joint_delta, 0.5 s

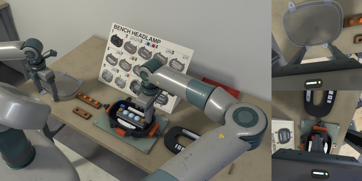R joints 108 24 -98 111 -75 84 -11, 518 -53 60, 0 -1 -100, -99 -11 0, 0. L joints 128 87 -119 137 98 -94 56, 366 431 14, 0 -1 -100, 10 -99 1, 98. Torso joints 559. Camera -15 -396 840, 57 44 -70, 63 -78 2

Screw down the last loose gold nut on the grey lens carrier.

R509521500556502486533501 L500501500501499500500490
